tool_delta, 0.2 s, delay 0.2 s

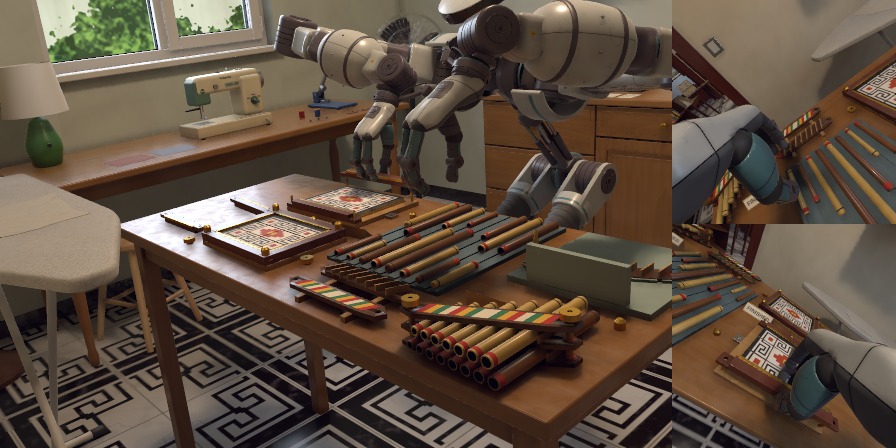R 62 393 1598, 0 100 -1, -76 -1 -66, 20, tips 21 37 153, 29 78 154, 5 78 154. L 139 288 1094, 0 100 0, 83 0 56, 58, tips 22 -19 153, 30 -97 155, 6 -97 155. Base. Camera 1265, -3 31 95, 99 10 0

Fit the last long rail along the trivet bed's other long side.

R500500507500500500485t501512497i500493498m500495498 L500500500500500500499t500500500i500500500m500500500
